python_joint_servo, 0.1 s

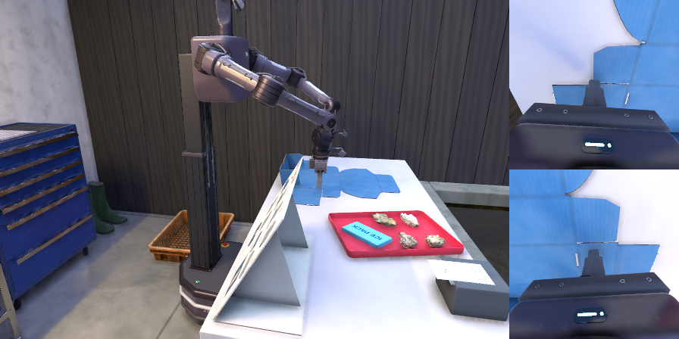R joints 68 22 -101 66 -65 -11 -56, 511 -127 835, -1 0 -100, 16 -99 0, 0. L joints 66 39 -97 73 -64 -11 -56, 500 250 837, -1 0 -100, 3 -100 0, 0. Torso joints 852. Base. Camera 653 -1456 1342, -29 90 -31, 95 30 -2
right.servo_j([1.192, 0.378, -1.760, 1.150, -1.131, -0.186, -0.970])
right.gripper.move(0.000)
left.servo_j([1.155, 0.689, -1.695, 1.271, -1.109, -0.184, -0.979])
left.gripper.move(0.000)
torso.move(0.852)
base.move(0.000, 0.000, 0.000)

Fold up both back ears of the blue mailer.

right.servo_j([1.218, 0.385, -1.778, 1.013, -1.120, -0.095, -1.122])
left.servo_j([1.147, 0.695, -1.704, 1.224, -1.088, -0.162, -1.032])
